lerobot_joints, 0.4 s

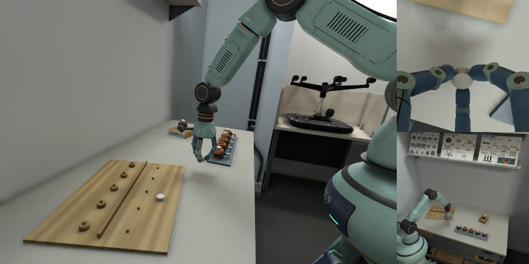R joints 18 46 97 4 32 72, 489 -162 78, 0 1 -100, -6 -100 -1, 22, tips 0 -20 145, 16 9 145, -17 9 145. Torso joints 307. Base. Camera 341 527 391, 23 -93 -29, -96 -26 9
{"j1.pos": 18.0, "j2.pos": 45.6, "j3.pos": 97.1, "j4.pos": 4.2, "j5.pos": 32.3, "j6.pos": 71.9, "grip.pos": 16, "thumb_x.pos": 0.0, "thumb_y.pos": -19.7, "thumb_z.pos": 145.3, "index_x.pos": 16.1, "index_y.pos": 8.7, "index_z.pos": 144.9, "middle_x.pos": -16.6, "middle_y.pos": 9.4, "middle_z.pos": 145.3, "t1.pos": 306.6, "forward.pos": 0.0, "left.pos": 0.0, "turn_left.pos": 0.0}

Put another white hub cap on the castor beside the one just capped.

{"j1.pos": 28.1, "j2.pos": 47.0, "j3.pos": 91.2, "j4.pos": 4.4, "j5.pos": 37.2, "j6.pos": 67.5, "grip.pos": 5, "thumb_x.pos": 0.0, "thumb_y.pos": -16.0, "thumb_z.pos": 143.8, "index_x.pos": 11.7, "index_y.pos": 6.2, "index_z.pos": 142.9, "middle_x.pos": -11.7, "middle_y.pos": 6.2, "middle_z.pos": 142.8, "t1.pos": 306.6, "forward.pos": 0.0, "left.pos": 0.0, "turn_left.pos": 0.0}
